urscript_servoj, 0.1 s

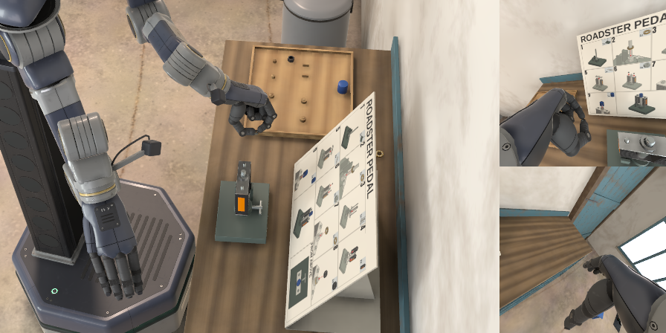R joints 41 33 9 118 -9 -114 -1, 341 -500 312, 0 0 -100, 57 -82 0, 96, tips 15 -12 123, 21 106 124, 4 106 125, -13 107 122, -28 104 102. L joints -33 18 -20 92 -35 -91 91, 459 -39 154, 26 -22 -94, -78 -62 -7, 0, tips 18 -35 107, 19 -55 109, 6 -45 63, -10 -43 56, -22 -42 51. Torso joints 670. Base. Camera 715 -1166 1524, -14 60 -79, 97 25 1
servoj([0.7074, 0.5838, 0.1607, 2.0606, -0.1543, -1.9872, -0.0233]) # right
rq_move(0) # right
set_thumb([0.015, -0.012, 0.123]) # right
set_index([0.021, 0.106, 0.124]) # right
set_middle([0.004, 0.106, 0.125]) # right
set_ring([-0.013, 0.107, 0.122]) # right
set_little([-0.028, 0.104, 0.102]) # right
servoj([-0.5780, 0.3141, -0.3466, 1.6133, -0.6136, -1.5805, 1.5860]) # left
rq_move(254) # left
set_thumb([0.018, -0.035, 0.107]) # left
set_index([0.019, -0.055, 0.109]) # left
set_middle([0.006, -0.045, 0.063]) # left
set_ring([-0.010, -0.043, 0.056]) # left
set_little([-0.022, -0.042, 0.051]) # left
set_torso([0.670])
set_base([0.000, 0.000, 0.0000])

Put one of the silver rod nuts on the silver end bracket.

servoj([0.7078, 0.5840, 0.1612, 2.0612, -0.1536, -1.9884, -0.0237]) # right
servoj([-0.7142, 0.4751, -0.3566, 1.4547, -0.6326, -1.7291, 1.8077]) # left
rq_move(255) # left
set_thumb([0.020, -0.045, 0.101]) # left
set_index([0.021, -0.046, 0.103]) # left
set_ring([-0.011, -0.043, 0.056]) # left
set_base([0.000, 0.000, -0.0002])
